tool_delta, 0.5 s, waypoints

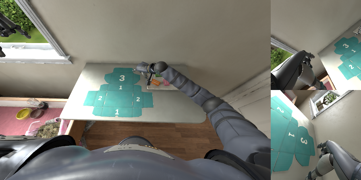R 35 506 484, -3 92 38, -86 -22 46, 72, tips 15 -12 123, 16 106 124, 6 43 75, -10 40 66, -22 39 60. L -430 177 317, 0 100 0, -8 0 -100, 72, tips 15 12 123, 15 -105 124, 6 -44 74, -10 -40 66, -21 -39 60. Base. Head 5 56. Camera 1483, 0 83 55, 100 0 0

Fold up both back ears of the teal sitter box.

R548463514516534514499t500500500i500500500m500500500r499501501l500499500 L500500500t500500500i500500501m500500501r500500501l500500500 E500500
